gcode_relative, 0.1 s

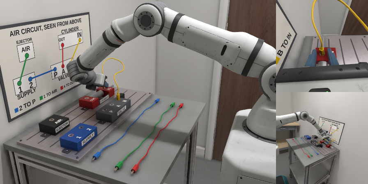R 766 -195 66, 7 -83 -55, -100 -10 1, 32. Base. Camera 110 782 495, 41 -84 -37, -90 -43 -1

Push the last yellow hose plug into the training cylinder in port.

G91 G1 X0.5 Y-0.7 Z0.6 A2.1 B0.2 C0.0 S32.2
